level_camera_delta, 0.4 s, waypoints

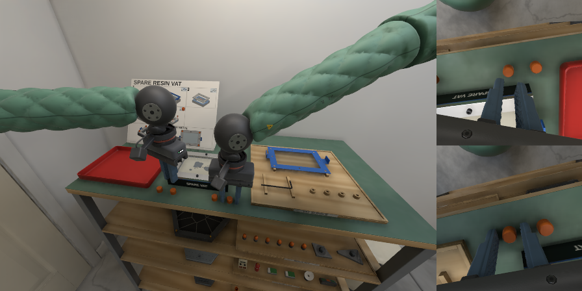R 34 365 314, 0 100 0, -99 0 17, 30. L -139 315 351, 0 100 1, -85 0 52, 16. Base. Camera 379, 0 51 86, 100 0 0

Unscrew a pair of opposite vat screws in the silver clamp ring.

R501499500500500499500 L500491522499589500500 B500500500
